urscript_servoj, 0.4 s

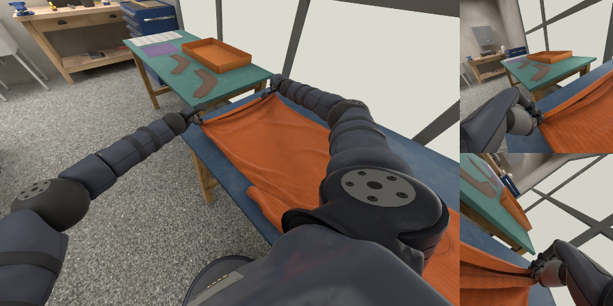R joints 64 63 -74 46 21 -16 53, 665 -725 862, 36 -46 -81, 82 -25 51, 0, tips 14 42 125, 23 49 125, 7 52 126, -10 43 56, -22 42 51. L joints 77 -11 -94 53 39 -32 84, 647 -261 863, 11 -52 -85, -94 22 -26, 0, tips 12 -43 123, 22 -43 123, 7 -55 126, -10 -43 56, -22 -42 51. Torso joints 615. Base. Head -35 50. Camera 113 -45 1322, 53 -37 -77, -57 -82 0
servoj([1.1100, 1.0995, -1.2950, 0.8103, 0.3589, -0.2832, 0.9309]) # right
rq_move(255) # right
set_thumb([0.014, 0.042, 0.125]) # right
set_index([0.023, 0.049, 0.125]) # right
set_middle([0.007, 0.052, 0.126]) # right
set_ring([-0.010, 0.043, 0.056]) # right
set_little([-0.022, 0.042, 0.051]) # right
servoj([1.3498, -0.1893, -1.6351, 0.9174, 0.6844, -0.5663, 1.4579]) # left
rq_move(255) # left
set_thumb([0.012, -0.043, 0.123]) # left
set_index([0.022, -0.043, 0.123]) # left
set_middle([0.007, -0.055, 0.126]) # left
set_ring([-0.010, -0.043, 0.056]) # left
set_little([-0.022, -0.042, 0.051]) # left
set_torso([0.615])
set_base([0.000, 0.000, 0.0000])
set_head([-0.6114, 0.8728])

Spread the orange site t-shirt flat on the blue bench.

servoj([1.1194, 0.8710, -1.2852, 0.4343, 0.2939, -0.1279, 0.9380]) # right
set_thumb([0.019, 0.077, 0.106]) # right
set_index([0.019, 0.033, 0.117]) # right
set_middle([0.004, 0.034, 0.116]) # right
set_ring([-0.010, 0.044, 0.056]) # right
set_little([-0.021, 0.041, 0.051]) # right
servoj([1.2822, -0.3038, -1.6194, 0.6094, 0.8167, -0.4209, 1.2278]) # left
set_thumb([0.020, -0.075, 0.106]) # left
set_index([0.018, -0.032, 0.118]) # left
set_middle([0.005, -0.037, 0.117]) # left
set_ring([-0.011, -0.043, 0.056]) # left
set_little([-0.021, -0.042, 0.051]) # left
set_torso([0.616])
set_base([0.000, 0.000, 0.0003])
